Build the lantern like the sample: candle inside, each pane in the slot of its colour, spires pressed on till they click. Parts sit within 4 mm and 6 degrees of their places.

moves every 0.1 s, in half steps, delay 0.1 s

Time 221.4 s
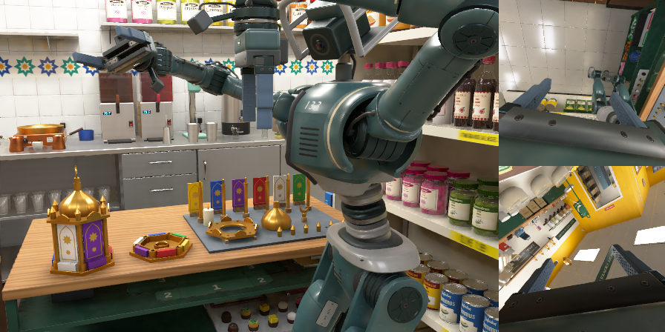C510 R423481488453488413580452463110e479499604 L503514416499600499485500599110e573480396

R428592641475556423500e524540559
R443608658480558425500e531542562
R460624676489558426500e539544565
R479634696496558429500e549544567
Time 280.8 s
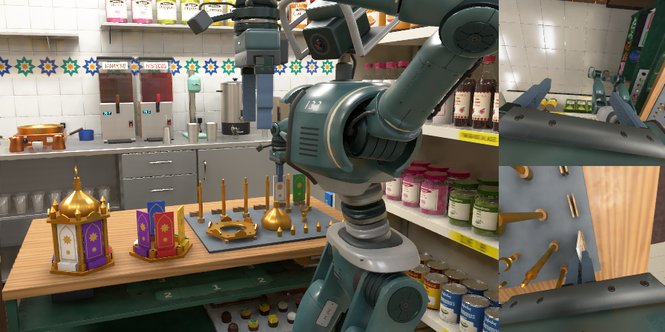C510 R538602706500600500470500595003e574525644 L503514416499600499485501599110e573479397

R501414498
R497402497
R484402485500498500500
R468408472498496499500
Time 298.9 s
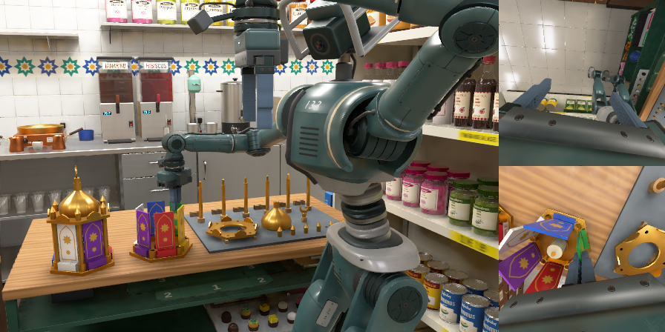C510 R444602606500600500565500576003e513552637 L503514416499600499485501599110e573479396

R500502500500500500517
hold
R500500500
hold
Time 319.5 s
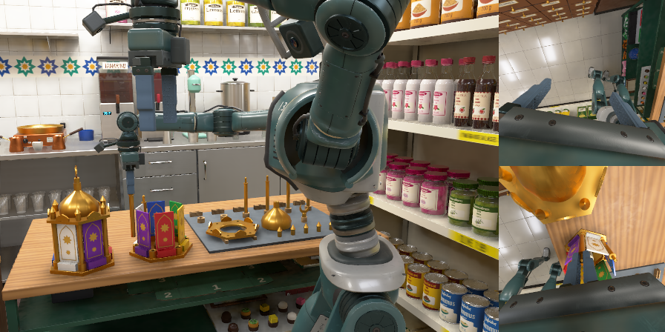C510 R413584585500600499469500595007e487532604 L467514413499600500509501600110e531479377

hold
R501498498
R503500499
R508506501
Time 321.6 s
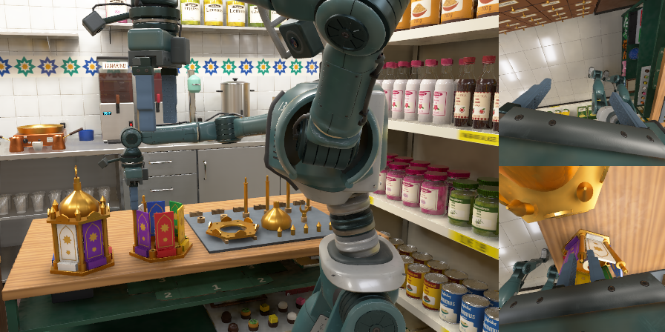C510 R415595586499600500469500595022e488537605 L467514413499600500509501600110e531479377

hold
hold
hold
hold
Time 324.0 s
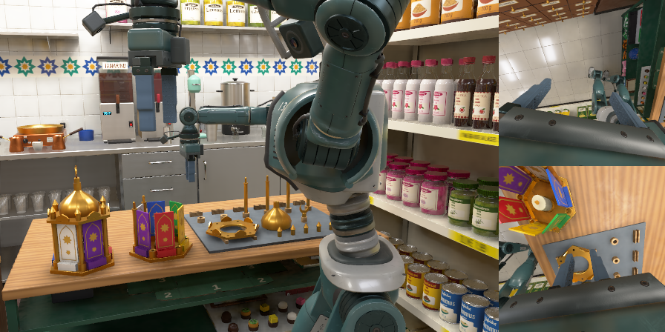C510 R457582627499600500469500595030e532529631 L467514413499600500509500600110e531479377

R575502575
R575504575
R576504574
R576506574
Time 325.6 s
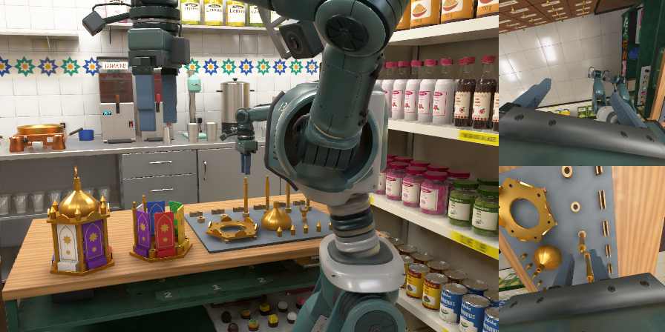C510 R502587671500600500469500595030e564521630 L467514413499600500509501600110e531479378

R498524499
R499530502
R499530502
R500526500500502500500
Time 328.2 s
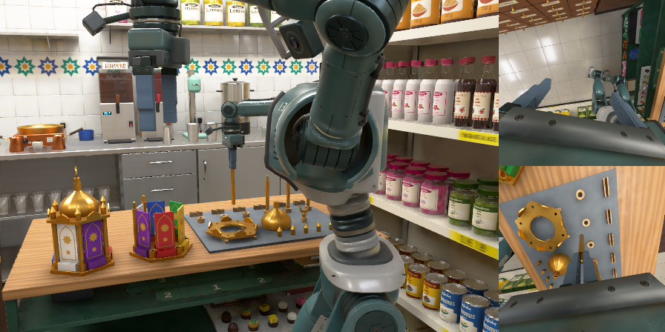C510 R488580659501600500470500595007e558522631 L467514413499600499509501600110e531479378

R422504432
R422506432
R424508433
R424508433
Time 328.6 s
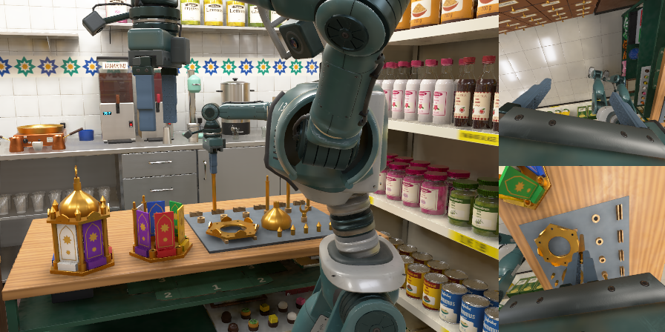C510 R471581644501600500470500595007e545526632 L467514413499600499509501600110e531479378

R424508433e426512492
R424508433e424508487
R424508433
R427510436
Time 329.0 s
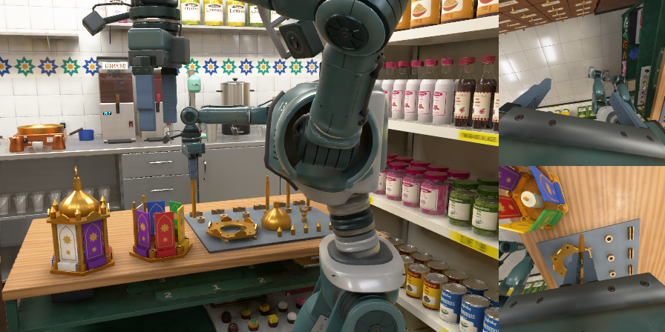C510 R454583629501600500470500595007e529529630 L467514413499600499509501600110e531479378

R434508443
R448506453
R467510469
R483512484
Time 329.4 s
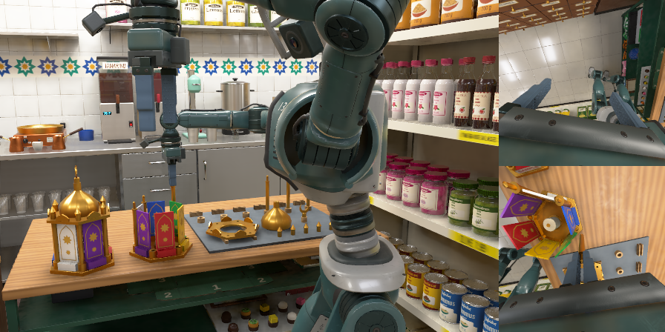C510 R439585616501600500470500595007e514532625 L467514413499600500509501600110e531479377

R491510494
hold
hold
hold
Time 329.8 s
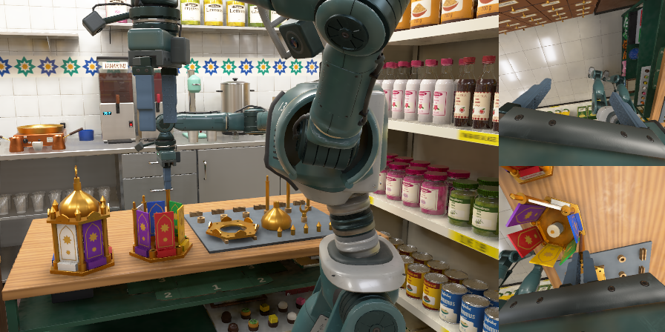C510 R437586614501600500470500595007e511533623 L467514413499600500509501600110e531479377

hold
hold
R502498501
hold
R500498500
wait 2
R499506491
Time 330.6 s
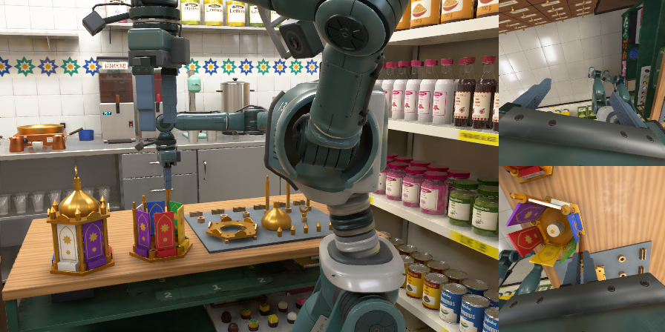C510 R437586614501600500470500595007e511533623 L467514413499600500509501600110e531479377

R498514484
R498516488
R500514496
R500514500
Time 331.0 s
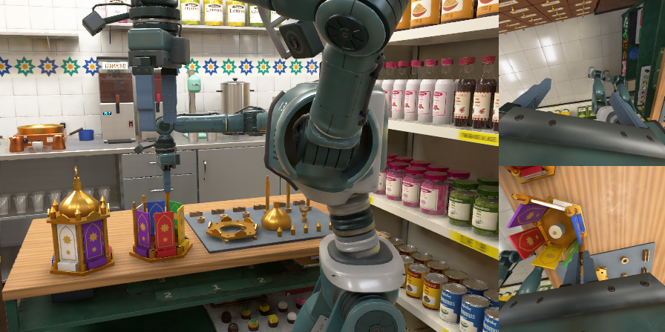C510 R437589612501600500470500595007e511534623 L467514413499600500509501600110e531479377

R500516500
R500516500
R500516500
R500516500
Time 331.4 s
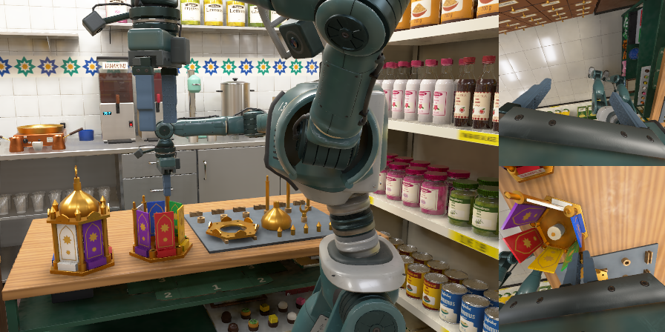C510 R437592612501600500470500595007e511535623 L467514413499600500509501600110e531479377

R500514500
R500508500
hold
hold
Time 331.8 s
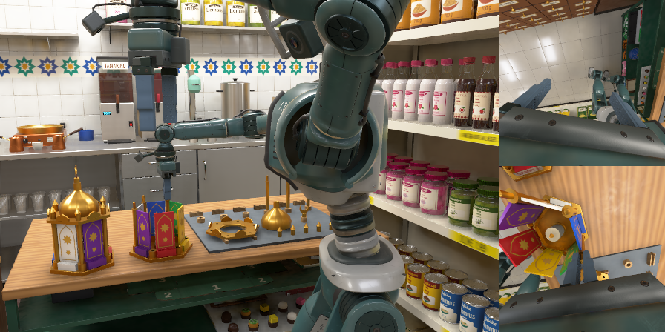C510 R437595612501600500470500595007e511536623 L467514413499600500509501600110e531479377

R500502500502500501515
hold
hold
hold
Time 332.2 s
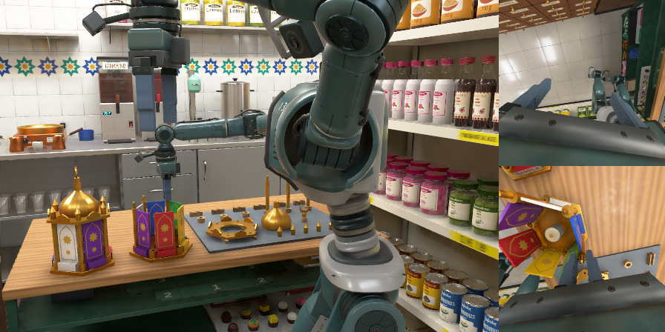C510 R437595612500600501470499595021e511536623 L467514413499600500509501600110e531479377

hold
hold
hold
hold
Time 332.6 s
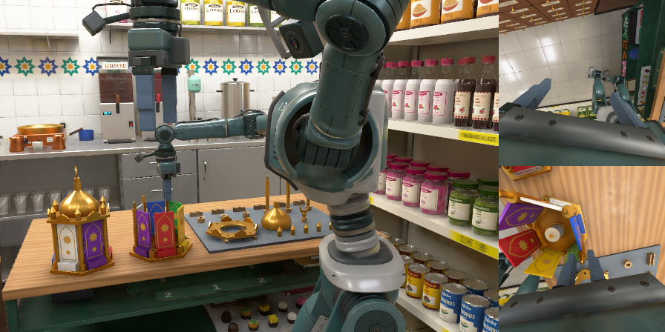C510 R437595612500600501470499595022e511536623 L467514413499600500509501600110e531479377

hold
hold
R500472500
R502446501
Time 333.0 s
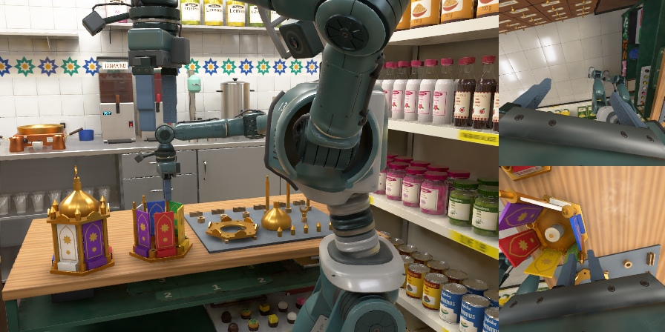C510 R437595612500600501470499595022e511536623 L467514413499600500509501600110e531479377

R510444508e510476508
R523458518499500497508e519478512
R541474532
R558486545500500500500
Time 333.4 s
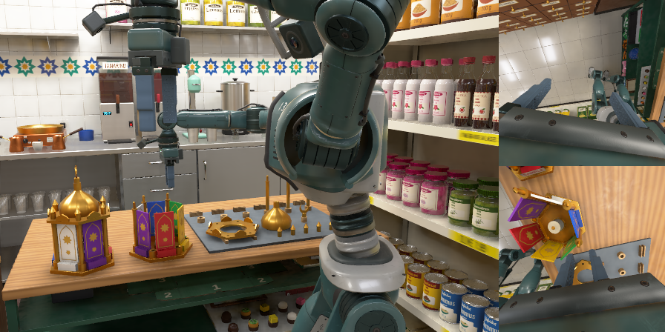C510 R440584615501600501470499595030e513532624 L467514413499600500509501600110e531479377

R573494555
R581496561
R584498564
R584500564
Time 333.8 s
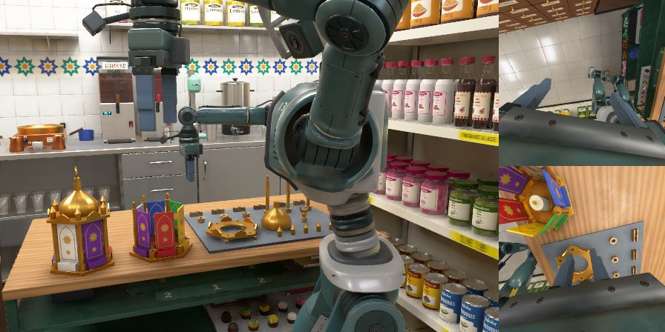C510 R457582627501600501470499595030e529529630 L467514413499600500509501600110e531479377

R584502564
R584502564500498500500
R584504564
R584504564
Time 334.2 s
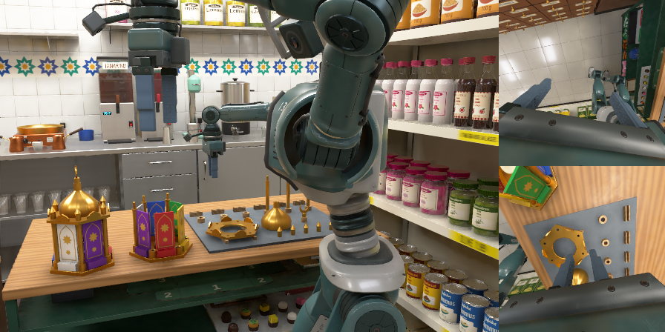C510 R476583642500600501469499595030e548525632 L467514413499600500509500600110e531479377

R584504564
R584504564e560488490
R584506564
R584506564
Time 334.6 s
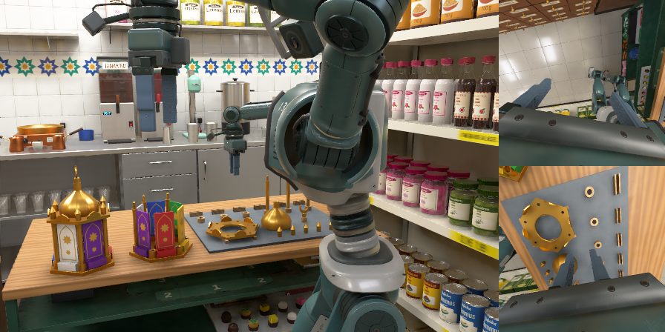C510 R494584656501600501469500595030e563521630 L467514413499600500509500600110e531479377

R584506564
R582506563500500500500
R578506559
R569508554
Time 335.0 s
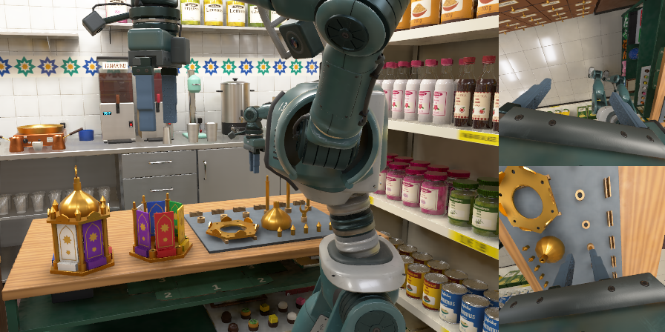C510 R515585672500600500469500595030e574518626 L467514413499600500509500600110e531479377

R553510541
R536508528
R518504514
R505502504
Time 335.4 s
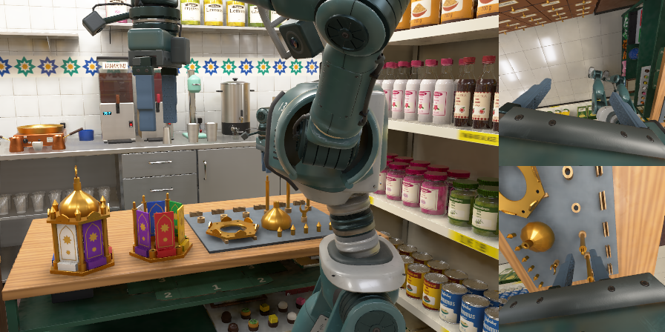C510 R524587678500600500469500595030e576517626 L467514413499600500509501600110e531479377

R499500502500500500500
hold
R498500499
hold
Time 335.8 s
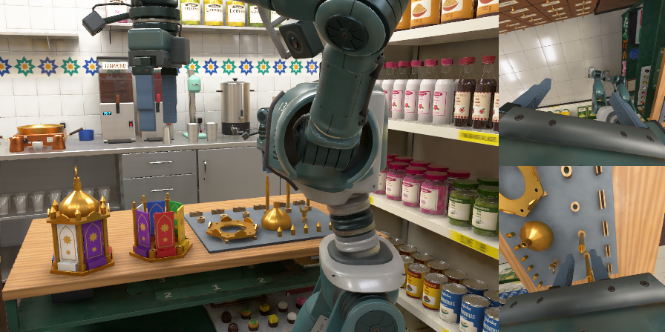C510 R524587678500600500469500595030e575517626 L467514413499600500509501600110e531479377

hold
R500512500
R500524500
R500530500
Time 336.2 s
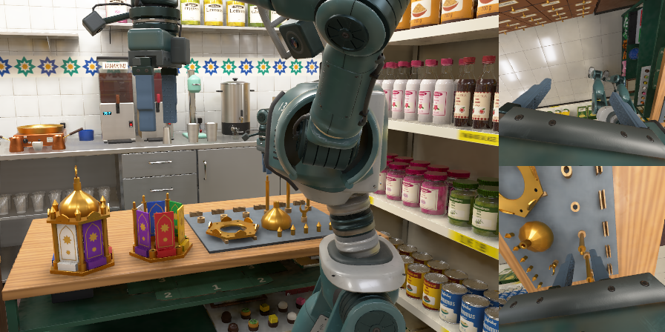C510 R523589678500600500469500595030e575517626 L467514413499600500509501600110e531479377

R500530500
R500524500
R500518500
R500510500
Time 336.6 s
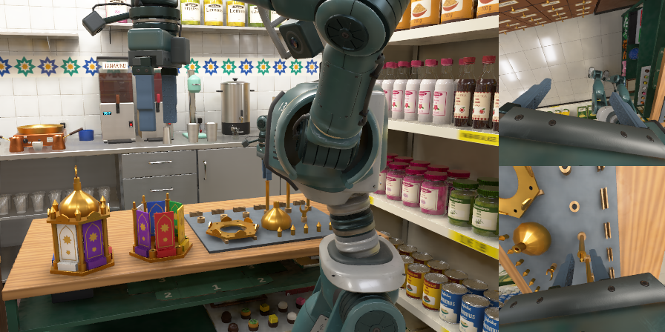C510 R523595678501600500469500595030e574518626 L467514413499600500509501600110e531479377

R500504500
hold
R500500500498500499470
hold
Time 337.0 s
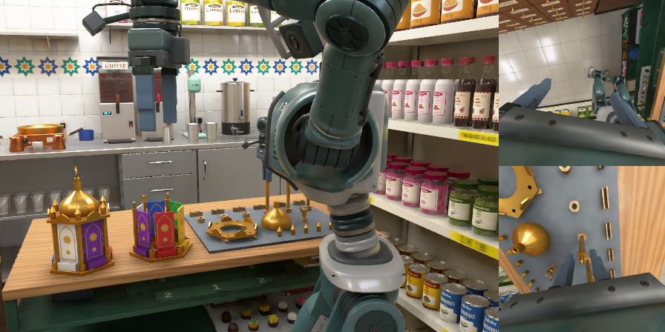C510 R523596678501600500469500595028e573518627 L467514413499600500509501600110e531479377

hold
hold
hold
hold
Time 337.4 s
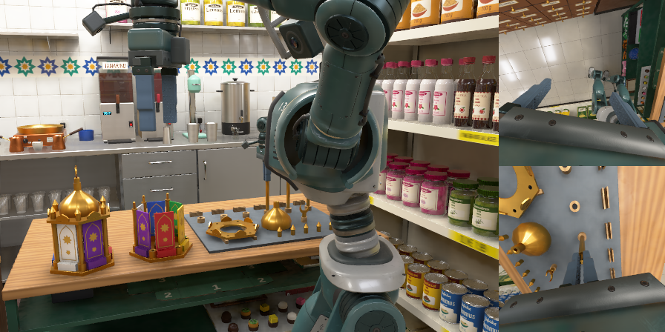C510 R523596678501600499469501595007e573518627 L467514413499600500509501600110e531479377

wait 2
R500472500
R500442500
R496420499
R487410495e511498494
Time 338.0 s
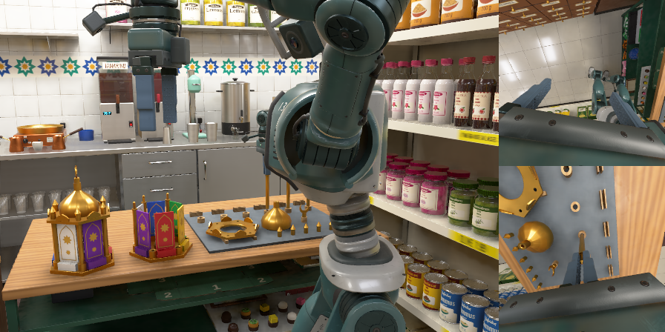C510 R523587678501600499469501595007e574517626 L467514413499600500509501600110e531479377

R470412490
R448422484
R430438476
R418450469
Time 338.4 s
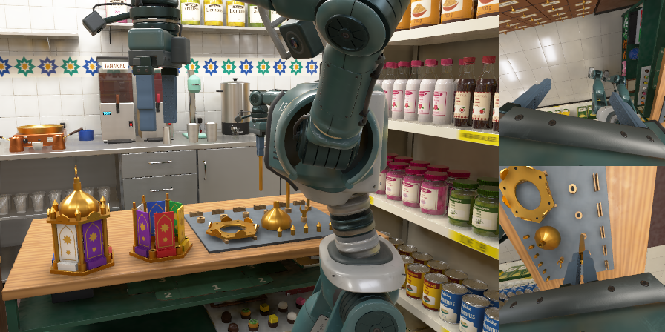C510 R515569675501600500469501595007e573517627 L467514413499600499509501600110e531479378

R413460465
R411468460
R410476455
R410482451
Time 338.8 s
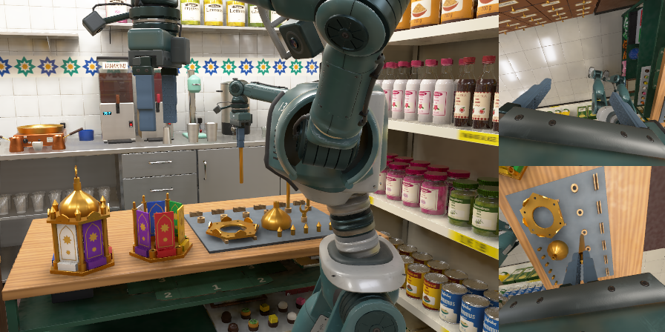C510 R495560667501600500469501595007e561520630 L467514413499600499509501600110e531479378

R411486447
R414486442
R417486439
R420486436
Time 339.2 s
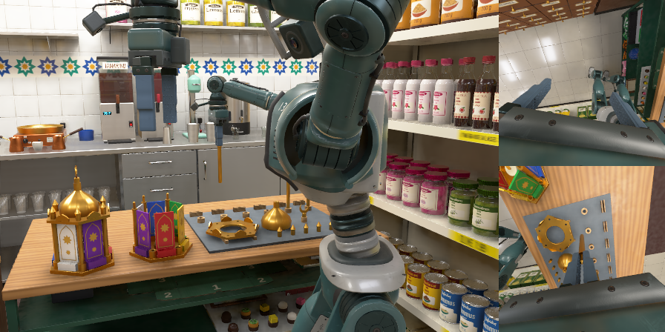C510 R476557655501600500469501595007e546524632 L467514413499600499509501600110e531479378

R424486431
R428486426e437502492
R432486423
R435484420
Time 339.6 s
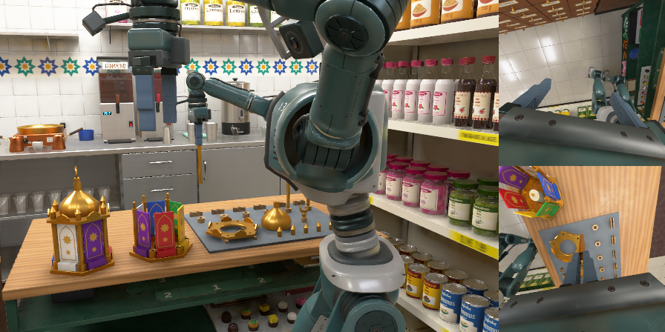C510 R459553639501600500469500595007e530526630 L467514413499600499509501600110e531479378

R438486417e438496482
R444486415e447484483
R448486410e452472481 Le501500498
R452486410e455466478
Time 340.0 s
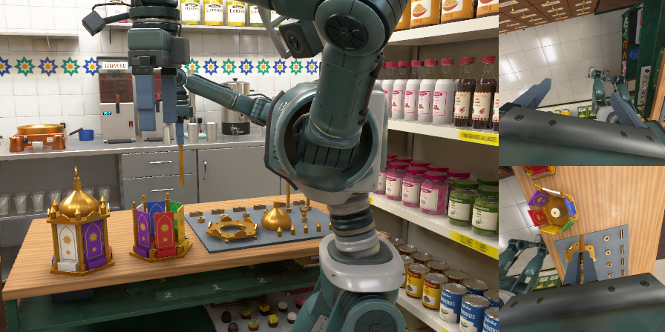C510 R445550618501600500469500595007e514523625 L467514413499600499509501600110e531479377

R457486407e454468475
R460486406e454468471
R463488403e453476468
R468490403e453478466
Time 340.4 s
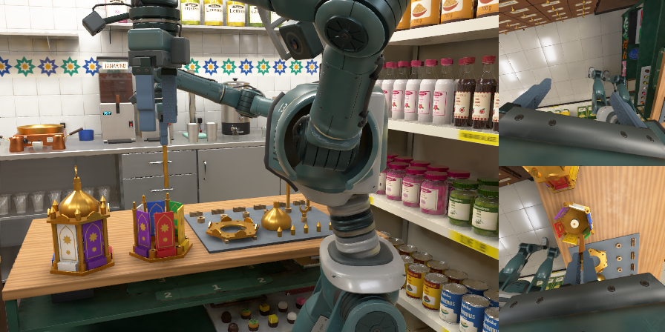C510 R436547596501600500469500595007e503517619 L467514413499600499509501600110e531480378

R474496403e458476466
R479500407e458482464
R484502422
R487512441
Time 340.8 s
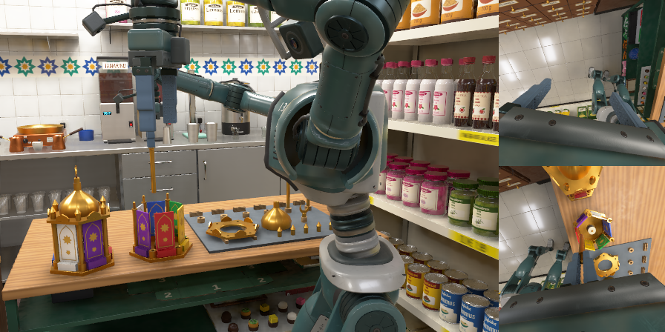C510 R431547578501600500469500595007e496513613 L467514413499600500509501600110e531479378

R493540465
R497570486
R499592497
R500600500
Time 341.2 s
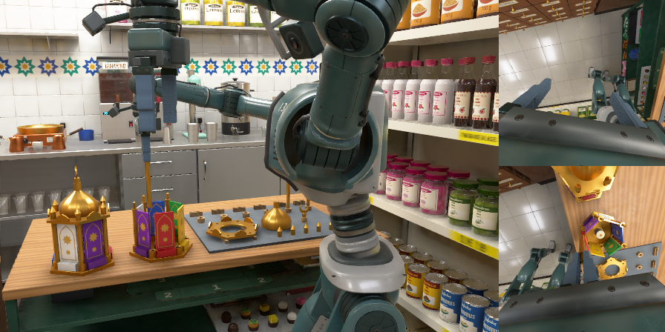C510 R430561572500600500469500595007e492519610 L467514413499600500509501600110e531479378

R502596501e507536509
R502588501
R500580500
R500570500
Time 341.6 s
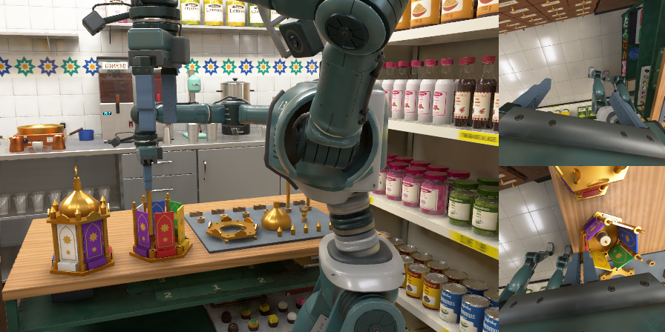C510 R430579572501600500469500595007e493525612 L467514413499600500509500600110e531479377

R500540500
hold
hold
hold
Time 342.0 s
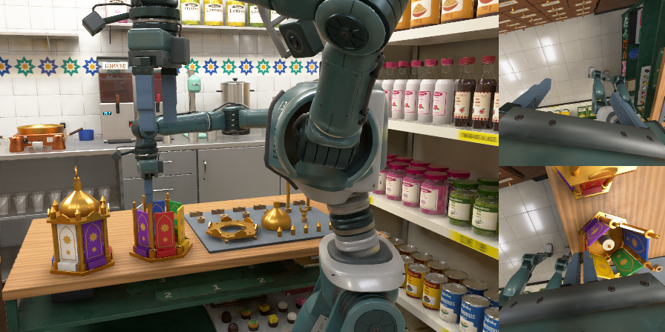C510 R430586572500600500469500595007e493529611 L467514413499600500509501600110e531479377

R501504507
R501510513
R502514512
R500514504500502500500
